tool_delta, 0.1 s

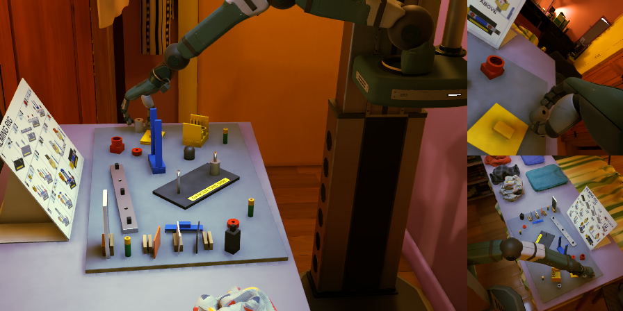R -251 840 1818, 0 100 0, -98 0 21, 39, tips 15 20 124, 21 74 125, 4 74 126. Base. Camera 885, 2 46 89, 100 -4 0

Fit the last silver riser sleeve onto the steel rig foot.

R500500500500500500499t500502500i500498500m500497500 B500500500
